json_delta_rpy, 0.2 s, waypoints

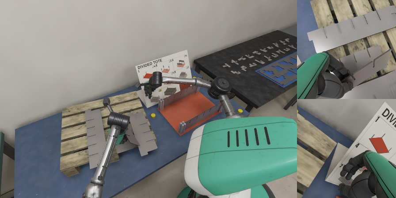R 659 -261 139, -5 2 -100, 85 -52 -6, 14, tips 15 33 124, 24 61 125, 6 61 125, -10 40 66, -22 39 59. L 560 44 205, 7 -68 -73, -41 -69 60, 0, tips 15 -39 125, 21 -54 126, 4 -53 124, -13 -51 121, -28 -50 109. Base. Camera 199 295 858, 44 -53 -72, -77 -63 -1

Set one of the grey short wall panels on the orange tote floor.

{"right": {"position": {"x": -0.2, "y": 1.2, "z": 0.6}, "rotation": {"roll": -0.1, "pitch": -0.2, "yaw": -0.1}, "thumb": {"thumb_x": -0.1, "thumb_y": 0.1, "thumb_z": 0.0}, "middle": {"middle_x": 0.0, "middle_y": -0.8, "middle_z": -0.1}, "ring": {"ring_x": 0.0, "ring_y": 0.0, "ring_z": 0.1}, "little": {"little_x": 0.2, "little_y": -0.5, "little_z": 0.0}}, "left": {"position": {"x": 2.5, "y": -12.4, "z": 4.2}, "rotation": {"roll": 8.1, "pitch": -3.9, "yaw": 2.2}, "thumb": {"thumb_x": -0.4, "thumb_y": -9.8, "thumb_z": -3.1}, "index": {"index_x": -0.5, "index_y": 7.2, "index_z": -2.7}, "middle": {"middle_x": 0.1, "middle_y": 1.4, "middle_z": -0.2}, "ring": {"ring_x": 0.1, "ring_y": 0.8, "ring_z": -0.3}, "little": {"little_x": 0.0, "little_y": -0.6, "little_z": -0.1}}, "base": {"forward": 0.1, "left": 0.2, "turn_left": 0.0}}
